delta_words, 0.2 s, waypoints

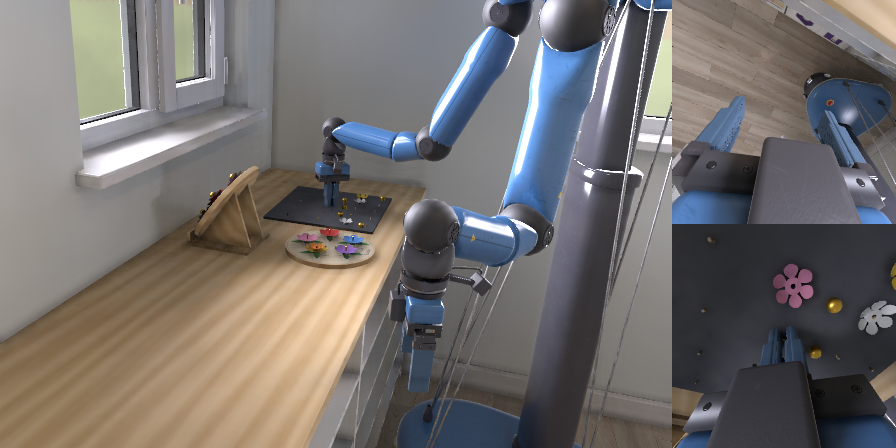R 18 581 1766, 0 100 0, 94 0 34, 9. L 150 511 795, 0 100 0, 0 0 100, 94. Base. Camera 603, 2 35 94, 100 -6 0

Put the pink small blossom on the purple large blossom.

R right 3 near 1 close 9 L right 0 B500500500
